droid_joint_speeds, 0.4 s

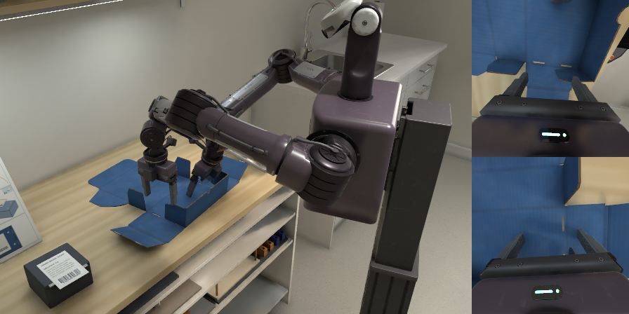R joints 94 37 -116 101 -59 -23 161, 536 -170 18, 38 -6 -92, -16 -99 0, 110. L joints 107 0 -127 65 -63 32 57, 570 29 90, -3 0 -100, -99 15 3, 90. Torso joints 741. Base. Camera -35 983 850, 31 -81 -49, -93 -36 1

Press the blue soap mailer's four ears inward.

[-0.03, 0.04, 0.03, 0.10, -0.01, -0.18, 0.03, 0.00, 0.03, -0.07, 0.00, -0.23, 0.13, -0.17, -0.06, 0.18, -0.004, 0.000, 0.000, 0.000]
